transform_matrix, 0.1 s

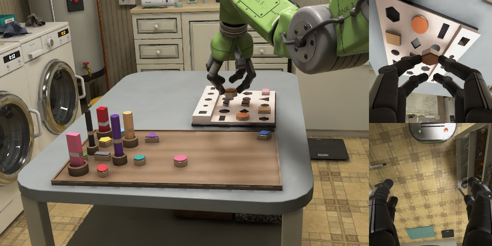R 388 -28 127, 0 0 -100, 0 100 0, 126, tips 18 -74 147, 18 74 147, -18 74 147, -18 -74 147. L 483 500 87, 37 18 -91, -43 90 0, 25, tips 19 19 147, 18 -22 147, -18 -11 145, -18 13 145. Base. Camera -523 235 401, 87 33 -37, 34 -94 -5
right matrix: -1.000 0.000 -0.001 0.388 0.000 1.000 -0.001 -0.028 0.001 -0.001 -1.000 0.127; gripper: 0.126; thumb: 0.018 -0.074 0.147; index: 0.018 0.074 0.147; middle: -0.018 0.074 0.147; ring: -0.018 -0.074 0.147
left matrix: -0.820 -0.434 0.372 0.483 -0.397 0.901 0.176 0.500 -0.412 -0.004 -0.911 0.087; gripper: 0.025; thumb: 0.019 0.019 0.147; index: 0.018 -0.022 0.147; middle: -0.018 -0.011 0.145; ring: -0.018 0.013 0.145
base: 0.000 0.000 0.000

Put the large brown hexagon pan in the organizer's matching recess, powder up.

right matrix: -1.000 0.000 -0.001 0.388 0.000 1.000 0.000 -0.028 0.001 0.000 -1.000 0.127
left matrix: -0.611 -0.740 0.282 0.536 -0.673 0.673 0.309 0.522 -0.418 -0.001 -0.908 0.083; gripper: 0.010; thumb: 0.019 0.013 0.145; index: 0.018 -0.012 0.144
